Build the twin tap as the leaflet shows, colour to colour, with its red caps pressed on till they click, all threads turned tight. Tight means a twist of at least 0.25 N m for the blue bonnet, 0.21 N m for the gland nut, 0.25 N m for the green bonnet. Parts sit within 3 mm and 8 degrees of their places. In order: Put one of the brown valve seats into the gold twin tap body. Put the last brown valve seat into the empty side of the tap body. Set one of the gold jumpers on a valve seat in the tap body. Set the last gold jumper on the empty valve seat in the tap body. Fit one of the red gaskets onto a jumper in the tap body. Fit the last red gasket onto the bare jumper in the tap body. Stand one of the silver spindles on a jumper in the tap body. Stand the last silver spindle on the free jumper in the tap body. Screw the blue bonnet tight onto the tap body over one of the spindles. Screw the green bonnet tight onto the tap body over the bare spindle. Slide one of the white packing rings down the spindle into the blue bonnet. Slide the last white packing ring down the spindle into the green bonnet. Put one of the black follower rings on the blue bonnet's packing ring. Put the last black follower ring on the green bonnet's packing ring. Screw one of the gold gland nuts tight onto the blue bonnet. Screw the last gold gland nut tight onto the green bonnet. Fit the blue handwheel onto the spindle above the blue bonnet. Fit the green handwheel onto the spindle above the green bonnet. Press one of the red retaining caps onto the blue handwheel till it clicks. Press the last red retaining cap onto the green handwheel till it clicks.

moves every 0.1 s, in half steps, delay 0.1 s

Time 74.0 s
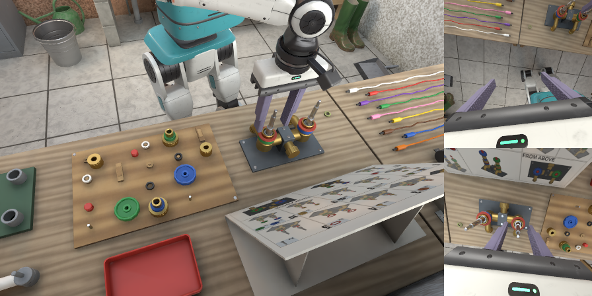C556 R530617346500600500405500468056e456541357 L575565437500600500418500443128e600519504

hold
R498490499500502500500
R498472499500506500500
R495450496500512500500
R490432494500518500500e492464510
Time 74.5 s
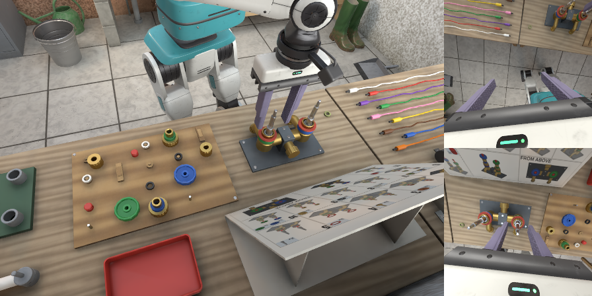C556 R530612346500600500404500471056e456540357 L575565437500600500418500443128e600519504

R479428487500522500500e481462510
R470438479500522500500e476470505
R458456470500520500500
R446472463500520500500
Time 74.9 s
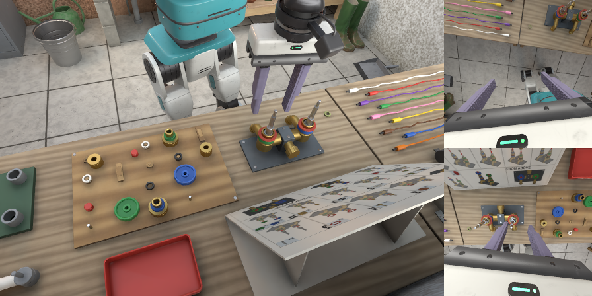C556 R524598343500600500401500486056e452533359 L575565437500600500418500443128e600519504

R432490455502524501500
R422506447500526500500
R418522443500528500500
R418532443499530502500
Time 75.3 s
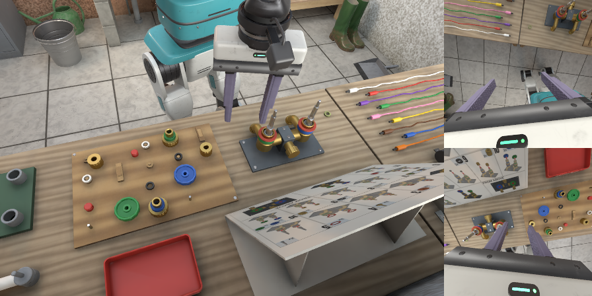C556 R509597332501600500400501505056e440533358 L575565437500600500418500443128e600519504

R418540443499530502500e445516497
R419544443500530500500
R420544446500530500500
R420548446500528500500
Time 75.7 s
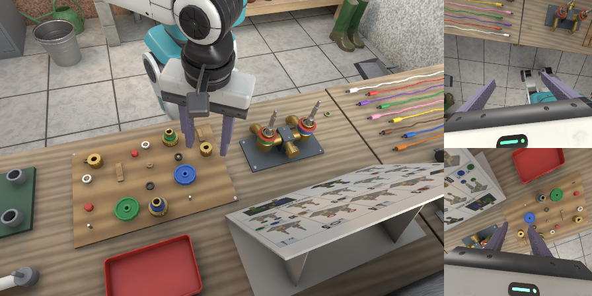C556 R491606320500600500404500527056e427537357 L575565437500600500418500443128e600519504

R422550447499528502500
R426556448499530502500
R435558454500528500500
R444560462500524500500e480522501
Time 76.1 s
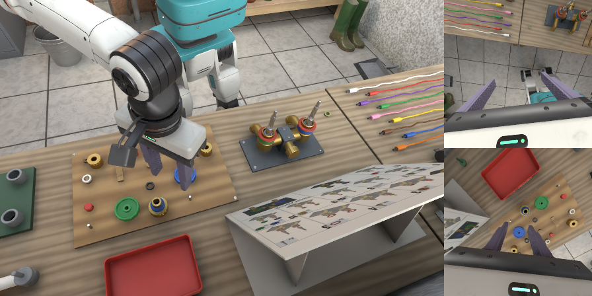C556 R475617309500600500412500548056e418544356 L575565437500600500418500443128e600519504

R461554473499520502500
R480540485497514501500
R493526495498508499500
hold
